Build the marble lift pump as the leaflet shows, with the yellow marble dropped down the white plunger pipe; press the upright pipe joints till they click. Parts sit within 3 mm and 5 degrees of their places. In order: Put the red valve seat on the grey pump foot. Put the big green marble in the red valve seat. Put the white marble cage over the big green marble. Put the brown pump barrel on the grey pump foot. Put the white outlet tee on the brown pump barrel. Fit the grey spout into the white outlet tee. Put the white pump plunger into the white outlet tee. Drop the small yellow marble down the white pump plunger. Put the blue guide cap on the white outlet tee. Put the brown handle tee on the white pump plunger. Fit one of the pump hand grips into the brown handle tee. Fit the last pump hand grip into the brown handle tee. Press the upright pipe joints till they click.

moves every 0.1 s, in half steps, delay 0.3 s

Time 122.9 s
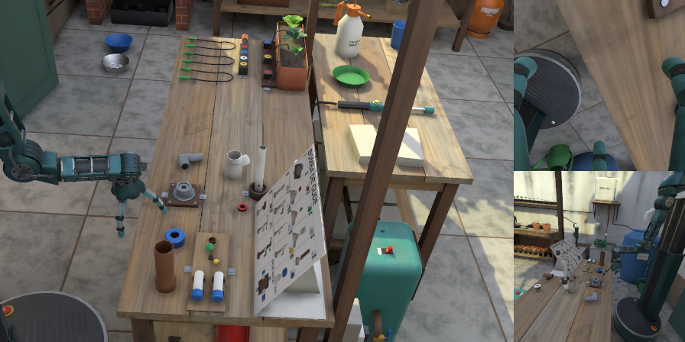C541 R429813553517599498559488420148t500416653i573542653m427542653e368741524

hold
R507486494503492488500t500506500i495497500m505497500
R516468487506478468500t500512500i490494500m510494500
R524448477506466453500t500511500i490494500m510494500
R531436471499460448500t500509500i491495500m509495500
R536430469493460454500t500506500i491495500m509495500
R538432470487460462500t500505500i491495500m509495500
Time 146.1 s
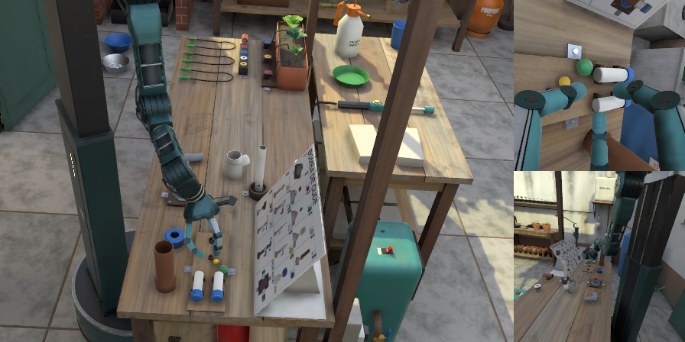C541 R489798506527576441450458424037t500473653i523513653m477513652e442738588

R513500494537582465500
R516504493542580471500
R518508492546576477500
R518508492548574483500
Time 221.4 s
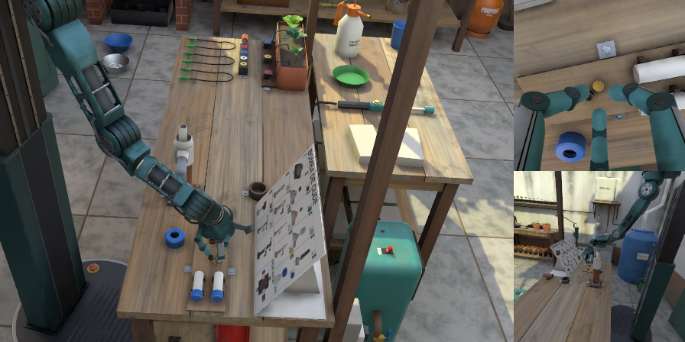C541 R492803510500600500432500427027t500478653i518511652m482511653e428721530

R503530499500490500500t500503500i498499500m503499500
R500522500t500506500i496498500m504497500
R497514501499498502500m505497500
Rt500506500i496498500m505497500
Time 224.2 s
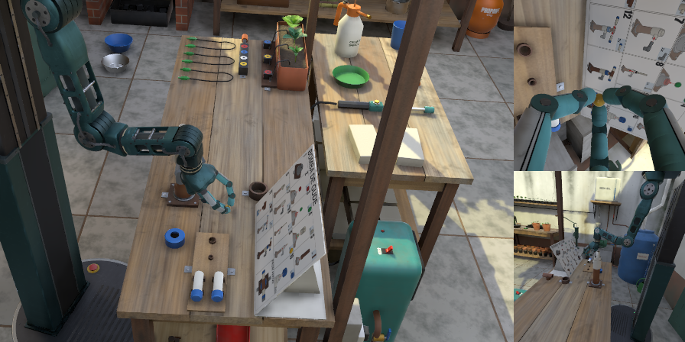C541 R497773528565575489569435469011t500486652i512507651m488507652e409730547

R476454549451420504500
R474456550452418502500
R470460548454416501500
R469462550456414502500t500507497i494496497m509495495
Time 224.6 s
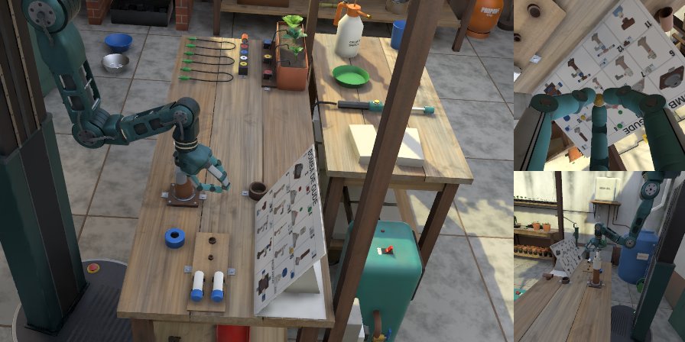C541 R494762537566575498570439536011t500486652i512507651m488507652e406731551

R467464549457414504500t500506497i495497497m508495496
R464464548457412504500m507495496
R463466550459412505500
R463468550461412506500
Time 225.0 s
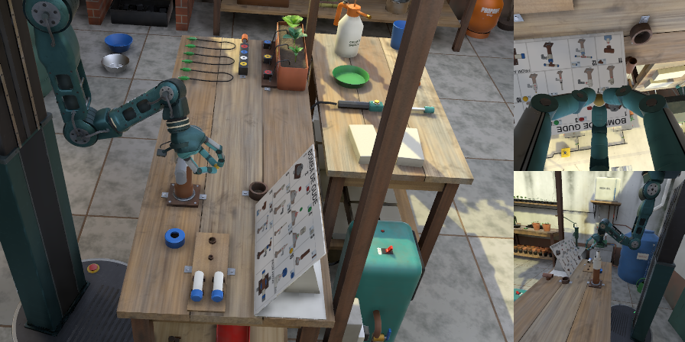C541 R488753548562578512532461586011t500486652i512507651m488507652e399732552

R462468552460412508500
R461470553461412510500
R463472556462414515500
R464474557463414517500
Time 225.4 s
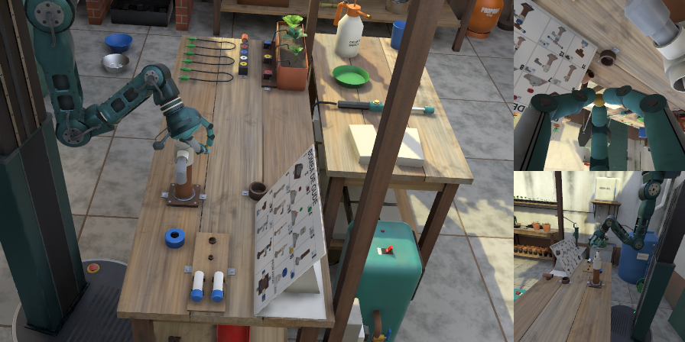C541 R480746558547585523473490596011t500486652i512507651m488507652e394732552

R464478557464414520500
R464482552465416523500t500507497i494496497m509494495
R468490541470426522500t500506498i495497498m508495496
R475500531475440518500t500507497i494496497m509494495
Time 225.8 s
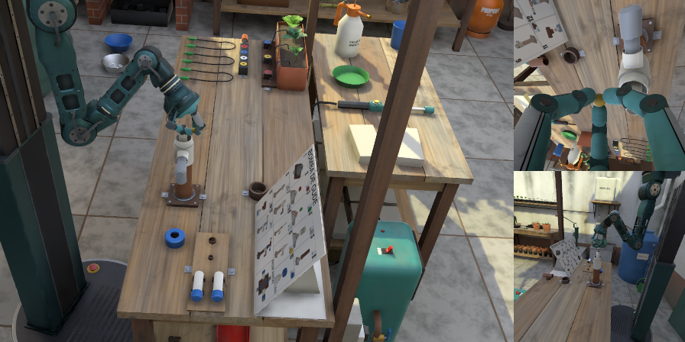C541 R471740570524595520421507561011t500486652i512507651m488507652e398732553

R484508519482460512500t500506497i495497497m508495496
R490512509491478507500t500505497m507495496
R495510502497490503500
Ri495497498
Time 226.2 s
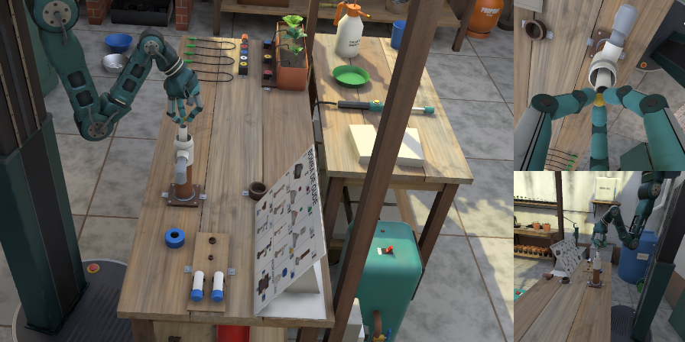C541 R464738579503600505401502511011t500486652i512507651m488507652e406731558

hold
hold
R504504500
R504510500500502500500
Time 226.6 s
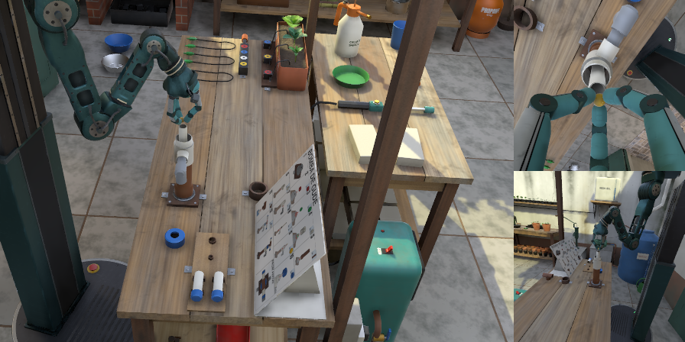C541 R462740580500600500400500500011t500486652i512507651m488507652e406731559

R504514500
R502512501t500504498i496498498m505496497
R502510501t500501499i499499499m502499499
R500508500t500499500i501500500m499500500
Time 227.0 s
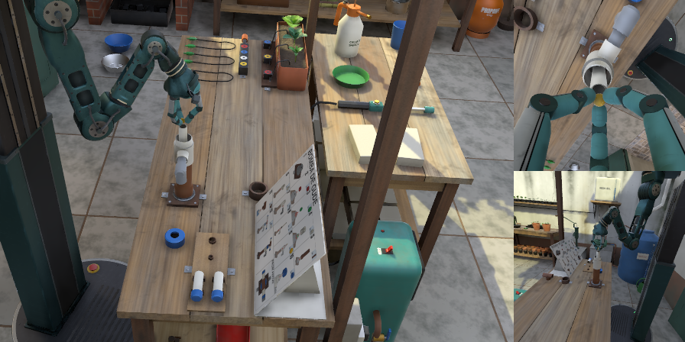C541 R463741580499600500400499501011t500486652i512507651m488507652e405731558

Rt500499500i501501500m499501500
Rt500498500i502501500m498501500
Rt500498500i502501500m498501500
Rt500497500i503502500m497502500
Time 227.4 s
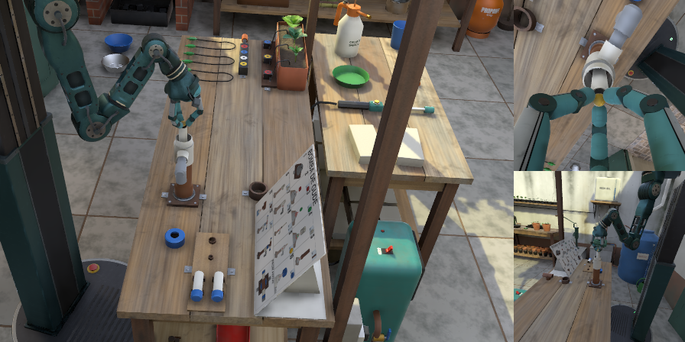C541 R463743580499600500400499501013t500485652i513507652m487507652e404731558

Rt500497500m497502500
Rt500497500i503502501
hold
hold
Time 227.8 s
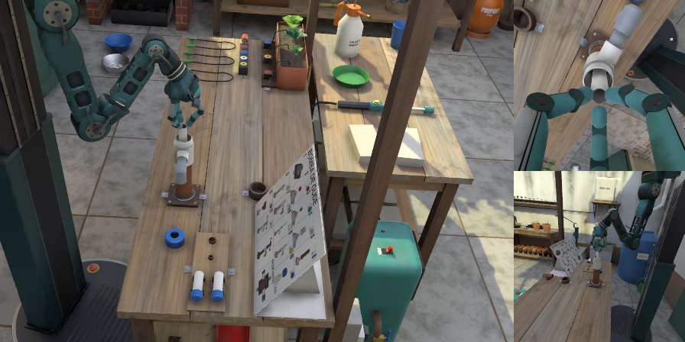C541 R463743580500600500400500501018t500482652i515509652m485509652e404731557

hold
hold
R518488488504504491500t500497500i503502500m497502500
R535476473506508481500t500491500i508504500m492505500
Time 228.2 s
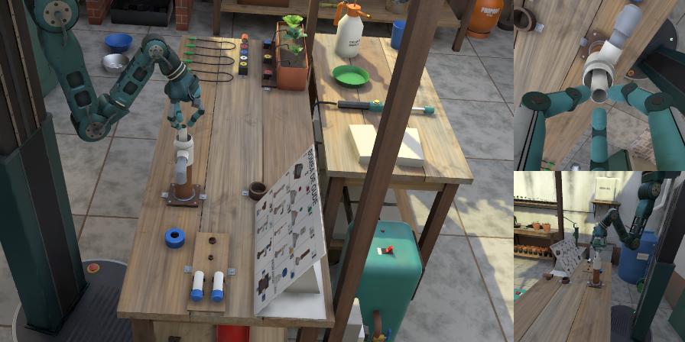C541 R463743580500600500400500501024t500479652i518510652m483510652e404731557

R549478448507516471500t500486500i512507500m488507500
R557490428507524462500t500484500i515508500m485509500
R556510408505530461500t500484500i515508500m485508500
R547528398499532465500
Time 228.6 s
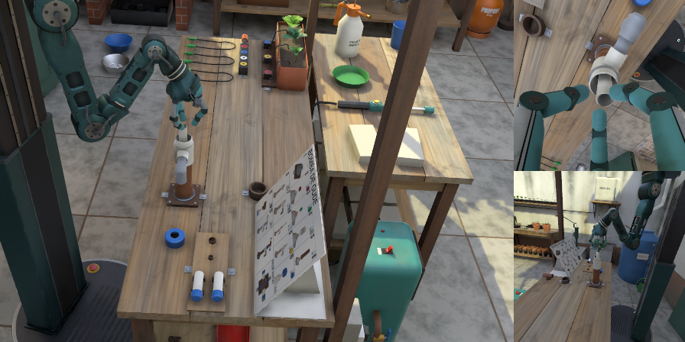C541 R467741578506600502400506504031t500476652i520512652m480512652e404731557

R536550398495530474500
R526566403495526485500
R512582410497524497500
R498592418499522504500
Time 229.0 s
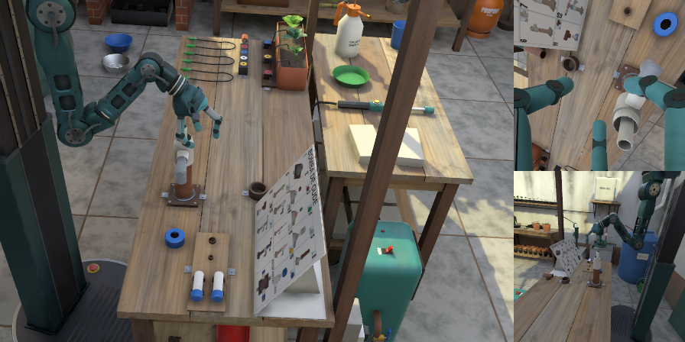C541 R479742560531595502408530524069t500457652i537521653m463521653e393732552

R485600425500522511500
R474604431502520516500
R465606443503518519500
R458606455504514521500
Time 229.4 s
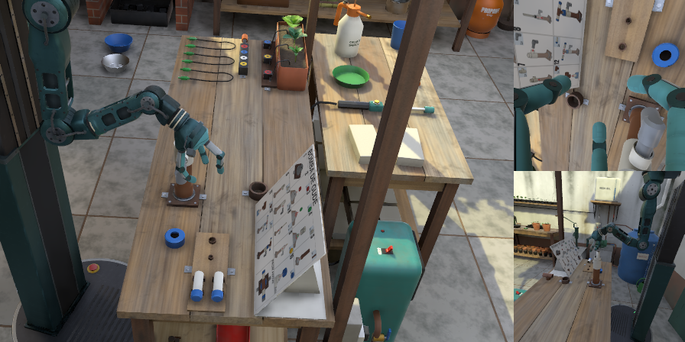C541 R482758541535594494414534539073t500455652i539522652m461522652e384731552

R451604476507510525500
R447600494509506525500
R447588509507500525500
R451574519506496522500
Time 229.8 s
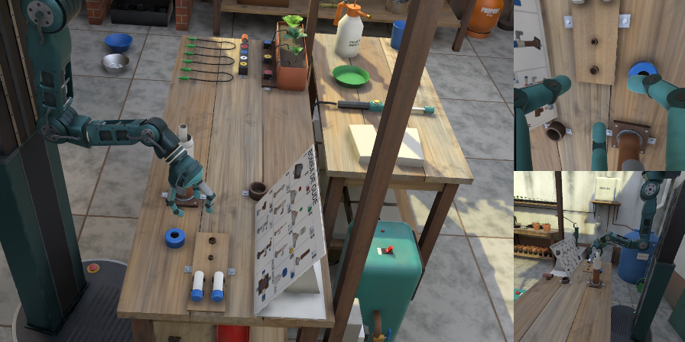C541 R475780528521597493416522550073t500455652i539522652m461522652e383731554

R467554519505496515500
R480534512503498508500
R491516505
hold
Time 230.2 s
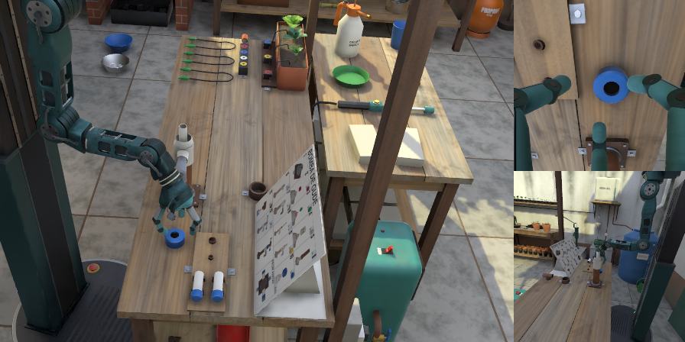C541 R464799529504600499415504552073t500455652i539522652m461522652e383731554

hold
hold
hold
R502514501499500502500
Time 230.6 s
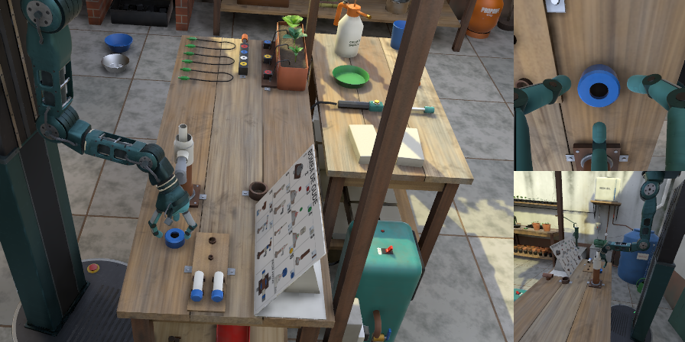C541 R461804531501600500414500551073t500455652i539522652m461522652e383731554

R503528499
R503534499
R500532500t500502500i498499500m502499500
R500524500t500508500i493496500m507496500
R500514500t500512500i490494500m510494500
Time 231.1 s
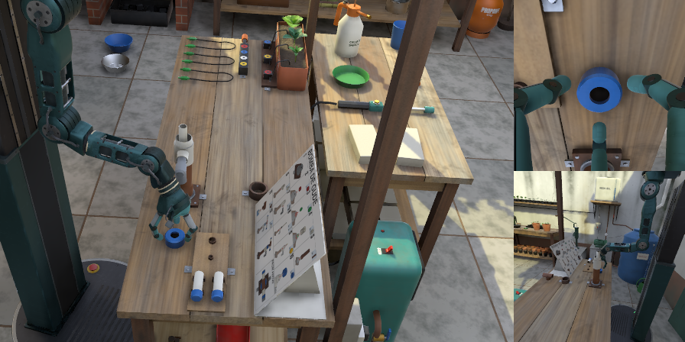C541 R461807531500600500414500551073t500455652i539522652m461522652e384731554

R500506500t500505500i497498500m503498500
Rt500511497i485492495m515492495
Rt500524490i469482484m531482484
Rt500537481i455474468m545474468
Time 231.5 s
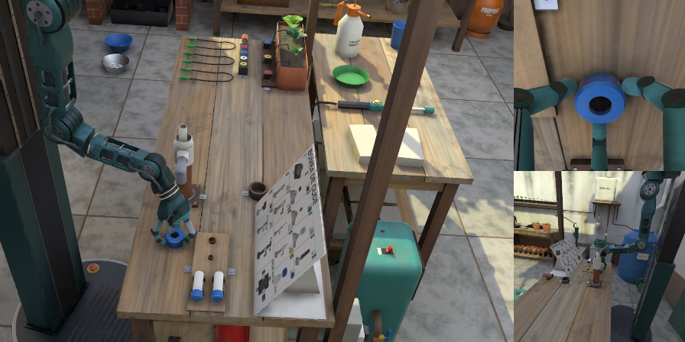C541 R461812531500600500414500551057t500464652i532518653m468518653e386732554

Rt500539478i453473464m547473464
Rt500537480i453473465m547473465
R502496501
R509476499500500496500
R519452497499502493500
R532432496499502487500
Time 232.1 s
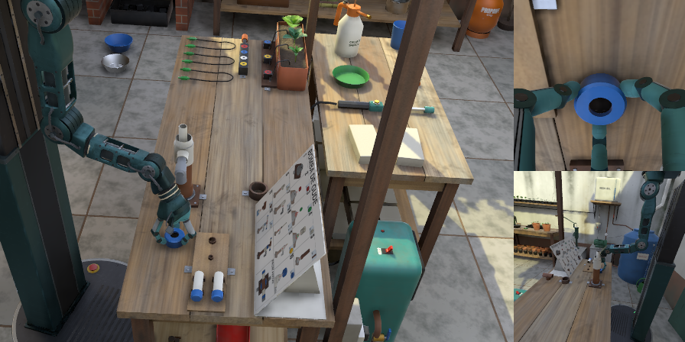C541 R461812531500600500414500551051t500468650i530517651m470517651e385732554

R547420495497502480500
R558410500496502473500
R560404507494500467500
R553396517493494465500
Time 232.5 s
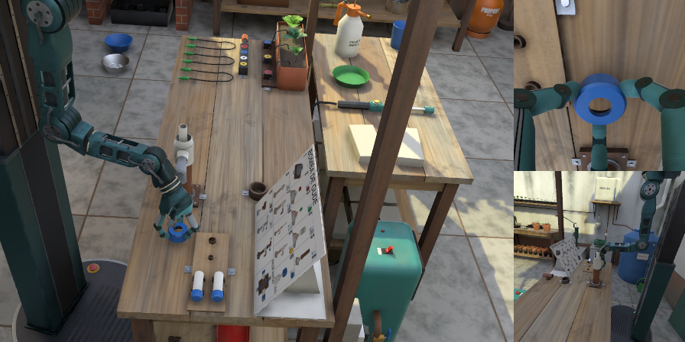C541 R465803530505600499415505552051t500468650i530517651m470517651e384731554

R541394527492488467500
R530392538492484471500
R519392549491480473500
R511396558494478478500
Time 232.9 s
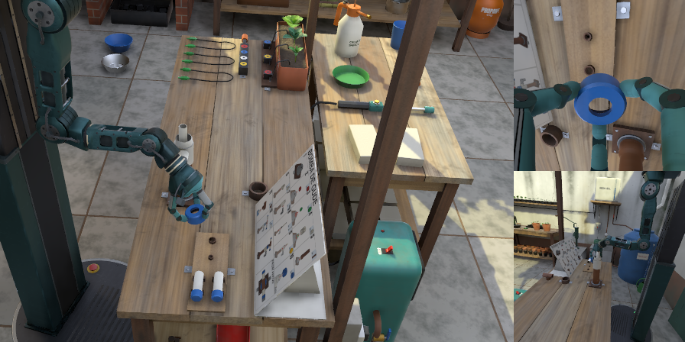C541 R477783532527596495418526551051t500468650i530517651m470517651e382731554

R503400568496478483500
R497406577501478492500
R493412583502478501500
R485426591500478515500
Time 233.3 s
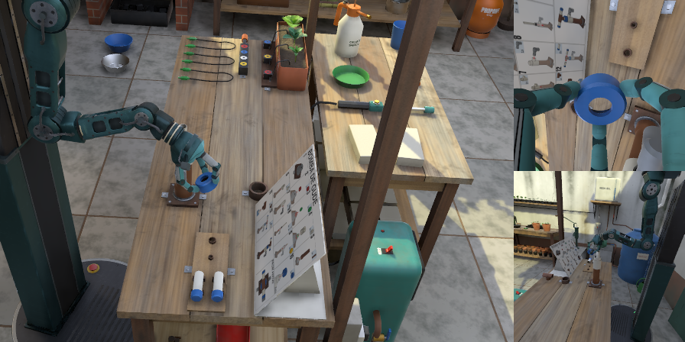C541 R483760541546589495419544537051t500468650i530517651m470517651e377730552

R477440596498476527500
R462460595494474541500
R449478590491474550500
R439496571490478552500
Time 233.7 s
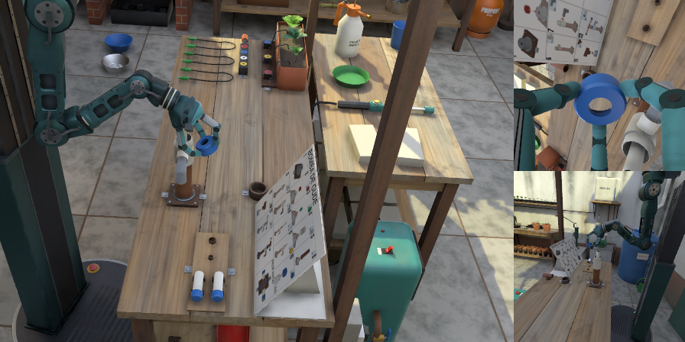C541 R481742559546589502414545524051t500468650i530517651m470517651e383731550

R442508548492484546500
R458516524496490533500
R475518509498494521500
R488512502
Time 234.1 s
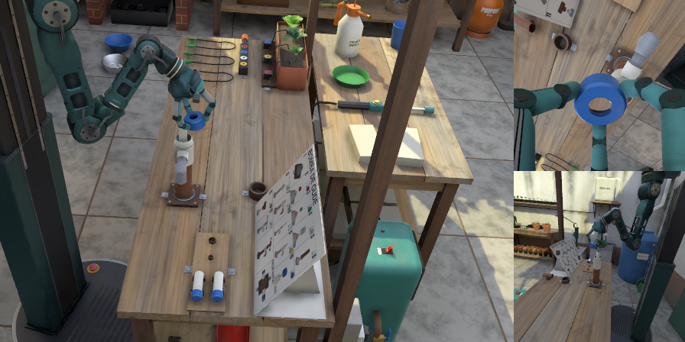C541 R470737577517599502402517507051t500468650i530517651m470517651e403731557

hold
hold
hold
hold
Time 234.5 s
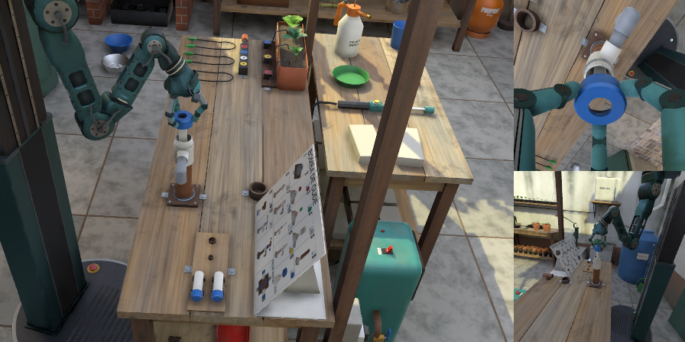C541 R463740580500600500400500501051t500468650i530517651m470517651e406731559

R500508500
R500518500
R500528500i453474465m547474465
R502532501i453474465m547474465
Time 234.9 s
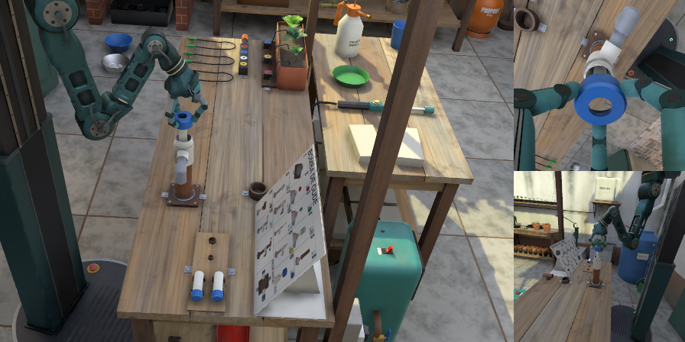C541 R463740580500600500400500501051t500468650i530517651m470517651e406731559

R502532501i453474465m547474465
R500530500i453474465m547474465
R503528499i453474465m547474465
R503526499i453474465m547474465
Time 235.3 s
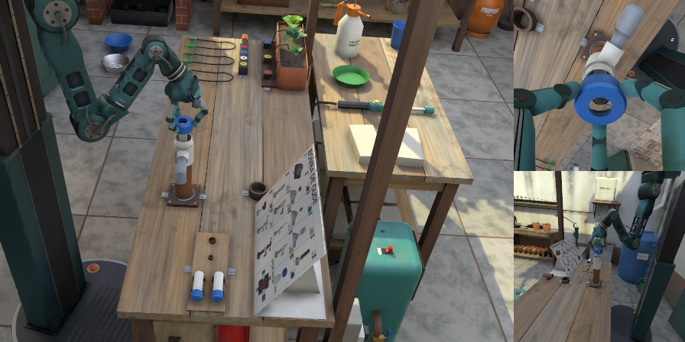C541 R463745580500600500400500501051t500468650i530517651m470517651e403731557

R502524501i453474465m547474465
R500524500i453474465m547474465
R498524499i453474465m547474465
R497522497i453475465m547474465
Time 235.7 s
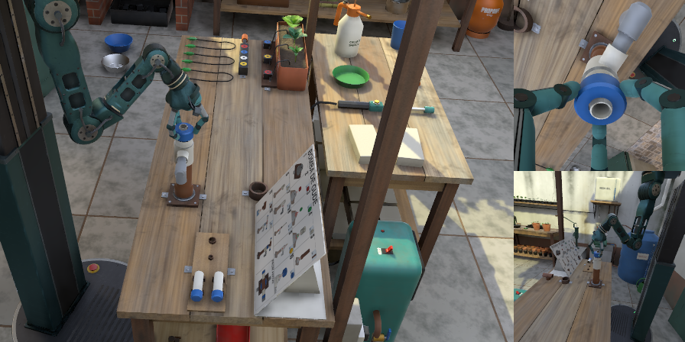C541 R464751580500600500400500501051t500468650i530517651m470517651e399732555

R497522497i453475465m547474465
R497522497i453475465m547475465
R496524499i453475465m547475465
R498530499i453475466m547475465
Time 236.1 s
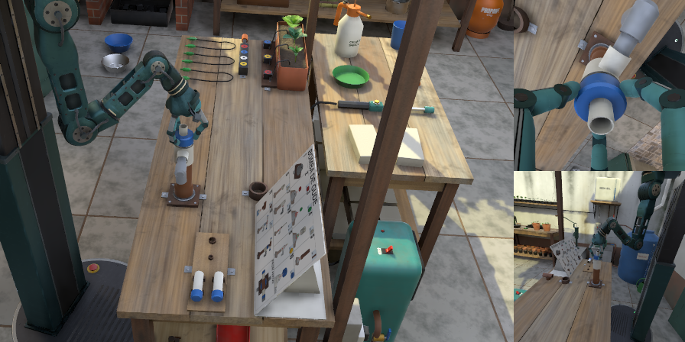C541 R464756580500600500400500501051t500468650i530517651m470517651e396732553

R500530500
R500532500
hold
hold
